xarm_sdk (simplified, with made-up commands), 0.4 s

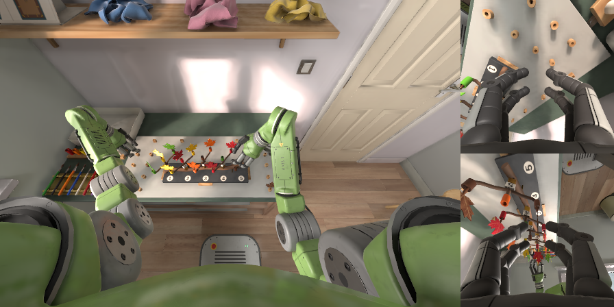R 437 -31 1084, 6 46 -88, -99 16 1, 27, tips 18 -21 146, 18 21 146, -18 21 147, -18 -22 147. L 549 496 984, 12 -17 -98, 81 59 0, 27, tips 19 21 147, 18 -22 147, -18 -21 147, -18 21 147. Base. Head 0 57. Camera 104 2 1632, 54 0 -84, 0 -100 0
right.set_servo_cartesian([437.2, -31.4, 1083.7, 179.1, 27.8, -99.8])
right.set_gripper_position(181)
right.move_thumb(18.2, -21.5, 146.5)
right.move_index(18.4, 21.3, 146.3)
right.move_middle(-18.4, 21.1, 146.8)
right.move_ring(-18.4, -21.9, 146.9)
left.set_servo_cartesian([548.8, 496.2, 983.6, 179.9, 11.9, 125.8])
left.set_gripper_position(182)
left.move_thumb(18.6, 21.3, 146.7)
left.move_index(18.4, -21.8, 146.7)
left.move_middle(-18.4, -21.1, 147.1)
left.move_ring(-18.4, 21.4, 147.0)
base.move(0.0, 0.0, 0.0)
head.move(0.0, 57.0)

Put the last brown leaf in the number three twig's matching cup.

right.set_servo_cartesian([450.7, -80.0, 1094.1, 179.1, 25.5, -95.7])
right.set_gripper_position(180)
right.move_thumb(18.2, -21.1, 145.9)
right.move_index(18.4, 21.4, 146.2)
right.move_middle(-18.4, 21.3, 146.8)
right.move_ring(-18.4, -22.0, 146.9)
left.set_servo_cartesian([548.8, 496.1, 983.7, 179.9, 11.8, 125.8])
left.set_gripper_position(185)
left.move_thumb(18.6, 21.1, 146.7)
left.move_middle(-18.4, -21.2, 147.0)
left.move_ring(-18.4, 21.5, 147.0)
head.move(-0.1, 57.0)
